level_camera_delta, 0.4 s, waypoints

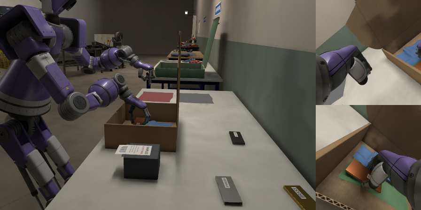R -87 418 1280, 0 100 0, 100 0 -9, 44, tips 16 16 124, 21 75 126, 4 75 125, -13 71 122. L -43 264 1496, 25 97 -7, -93 26 26, 0, tips 21 -44 80, 18 -48 125, 6 -44 75, -10 -40 66. Base. Camera 1251, 0 25 97, 100 -1 0

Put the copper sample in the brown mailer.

R500505500500500500486t501520497i500488498m501493499r500499500 L500500500500499501500t500500500i500500500m501500500r500500500 B500500500
